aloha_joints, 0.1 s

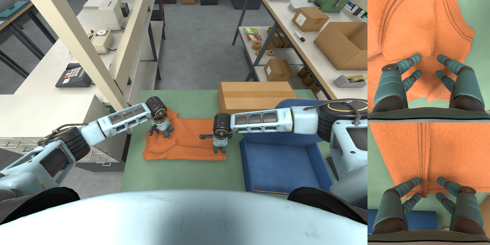R joints 71 39 -115 105 -120 68 -102, 367 -178 29, 0 -14 -99, 100 0 0, 30, tips 19 -23 131, 19 23 131, -19 23 131, -19 -23 131. L joints 44 28 -73 86 -129 80 113, 443 112 31, 0 0 -100, 53 85 0, 31, tips 19 24 131, 19 -23 131, -19 -23 131, -19 23 131. Torso joints 811. Base. Head 0 60. Camera 120 0 694, 50 0 -87, 0 -100 0
[0.762, 0.489, -1.268, 1.493, -2.260, 1.404, 1.966, 0.28, 0.019, 0.024, 0.131, 0.019, -0.023, 0.131, -0.019, -0.023, 0.131, -0.019, 0.023, 0.131, 1.232, 0.688, -2.008, 1.835, -2.093, 1.182, -1.783, 0.27, 0.019, -0.023, 0.131, 0.019, 0.023, 0.131, -0.019, 0.023, 0.131, -0.019, -0.023, 0.131, 0.811, 0.000, 0.000, 0.000, 0.000, 1.050]

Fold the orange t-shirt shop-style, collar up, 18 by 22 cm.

[0.776, 0.497, -1.271, 1.508, -2.246, 1.415, 1.919, 0.28, 0.019, 0.024, 0.131, 0.019, -0.023, 0.131, -0.019, -0.023, 0.132, -0.019, 0.023, 0.131, 1.237, 0.675, -2.004, 1.820, -2.081, 1.193, -1.789, 0.27, 0.018, -0.023, 0.131, 0.019, 0.024, 0.131, -0.019, 0.023, 0.131, -0.019, -0.023, 0.131, 0.811, 0.000, 0.000, 0.000, -0.002, 1.049]
